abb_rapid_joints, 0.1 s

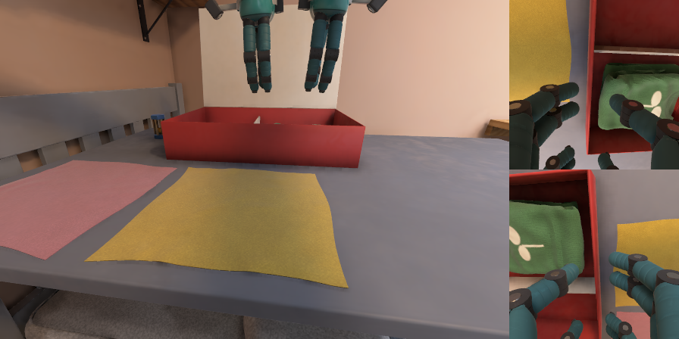R joints 130 38 -96 62 -67 79 49, 626 -34 966, 9 8 -99, -100 0 -9, 31, tips 0 -25 145, 12 23 147, -12 24 146. L joints 124 42 -86 65 -76 83 50, 630 61 964, 10 -7 -99, 99 1 10, 31, tips 0 25 146, 12 -24 146, -12 -23 147. Torso joints 402. Base. Head 8 22. Camera 190 13 967, 92 13 -37, 14 -99 0
T_ROB_R: MoveAbsJ [129.9,38.2,-95.8,62.5,-67.1,78.7,48.7], vmax, fine, tool0;
T_ROB_R: g_MoveTo 30.7;
T_ROB_R: Set_thumb [0.0,-24.5,145.4];
T_ROB_R: Set_index [11.5,23.0,146.5];
T_ROB_R: Set_middle [-11.5,23.6,146.4];
T_ROB_L: MoveAbsJ [124.3,41.5,-86.0,64.5,-75.8,83.3,49.9], vmax, fine, tool0;
T_ROB_L: g_MoveTo 31.1;
T_ROB_L: Set_thumb [0.0,24.8,145.6];
T_ROB_L: Set_index [11.5,-23.6,146.5];
T_ROB_L: Set_middle [-11.5,-23.1,147.0];
Set_torso [402.1];
Set_base [0.0,0.0,0.0];
Set_head [7.9,22.0];

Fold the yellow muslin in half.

T_ROB_R: g_MoveTo 31.0;
T_ROB_R: Set_thumb [0.0,-24.6,145.4];
T_ROB_R: Set_index [11.5,23.3,146.5];
T_ROB_R: Set_middle [-11.5,24.0,146.3];
T_ROB_L: g_MoveTo 31.3;
T_ROB_L: Set_thumb [0.0,24.9,145.6];
T_ROB_L: Set_index [11.5,-23.7,146.4];
T_ROB_L: Set_middle [-11.5,-23.4,147.0];
Set_base [-0.3,0.2,0.0];
